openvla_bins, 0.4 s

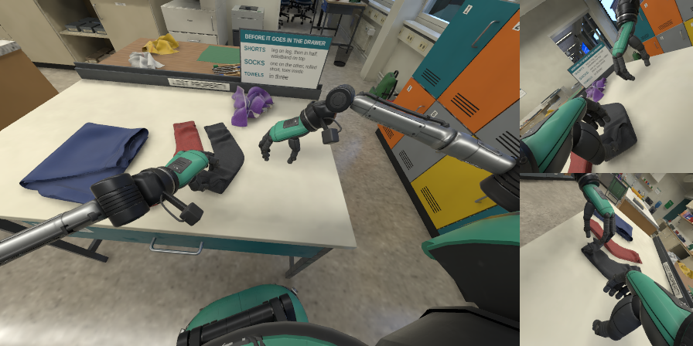R 56 -45 517, -5 62 78, -98 -18 8, 54, tips 15 12 125, 21 81 125, 4 81 125, -13 82 122, -27 83 110. L -136 11 469, 10 31 95, -38 89 -25, 37, tips 15 -21 124, 21 -74 125, 4 -73 125, -13 -73 122, -28 -75 109. Base. Head -17 41. Camera 1226, 6 -61 -79

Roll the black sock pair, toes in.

128 128 128 128 128 128 142 128 128 128 128 128 128 128 128 128 128 128 128 128 128 128 125 136 129 147 135 124 63 128 123 127 128 130 128 128 130 128 128 128 128 128 128 128 128 128 128 128 128
